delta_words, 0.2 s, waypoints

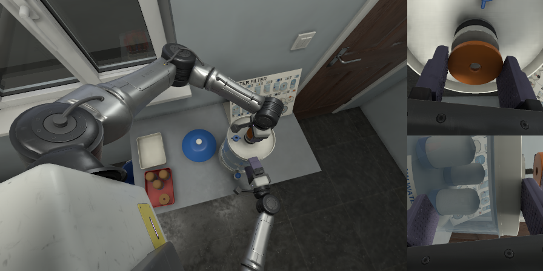R 208 763 158, -24 17 96, -4 -98 17, 94. L 210 671 273, 0 100 0, -5 0 100, 56. Base. Head 60 69. Camera 1820, 0 93 36, 100 0 0

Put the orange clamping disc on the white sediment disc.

R down 4 near 2 tipnear 1 cw 1 tipright 1 L down 2 cw 1 close 3 B500500500 E499500
